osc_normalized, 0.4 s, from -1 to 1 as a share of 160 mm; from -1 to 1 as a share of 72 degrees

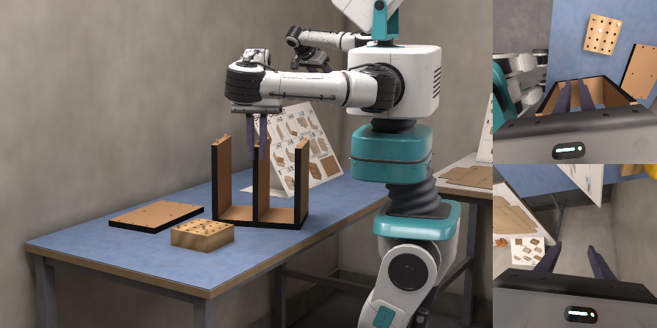R 399 -760 327, -36 -60 -71, 86 -52 1, 66. L 383 119 219, 0 -1 -100, 99 12 0, 18. Base. Camera -254 1935 605, 34 -92 -21, -94 -34 0

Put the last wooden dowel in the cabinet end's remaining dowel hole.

[0.000, 0.000, 0.000, 0.000, 0.000, 0.000, -0.03, 0.208, 0.518, -0.380, 0.000, 0.000, 0.000, 0.72, 0.000, 0.000, 0.000]
